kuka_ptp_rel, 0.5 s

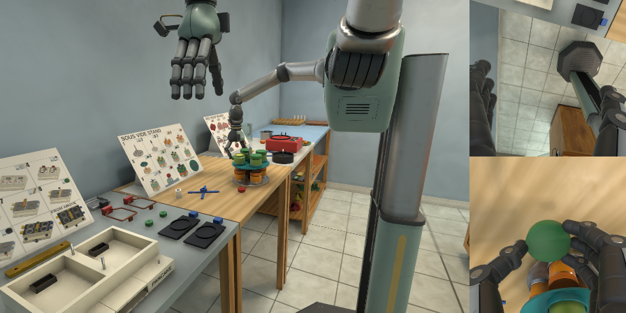R joints 97 48 -124 82 -61 8 -89, 566 -386 91, 1 0 -100, -84 -55 -1, 49, tips 0 -33 144, 23 26 146, 0 34 146, -23 23 146. L joints 8 137 6 119 -76 47 -145, 366 424 461, 0 0 -100, 0 -100 0, 126, tips 0 76 145, 23 -74 147, 0 -74 147, -23 -74 147. Torso joints 859. Base. Camera 150 901 466, 30 -91 -27, -95 -31 -2

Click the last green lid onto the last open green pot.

R: PTP_REL {A1 7.79, A2 -6.61, A3 -1.30, A4 6.96, A5 -2.52, A6 3.13, A7 -29.22}
R: GRIP(34.3)
L: PTP_REL {A1 0.13, A2 -0.09, A3 -0.11, A4 0.08, A5 -0.03, A6 -0.07, A7 -0.04}
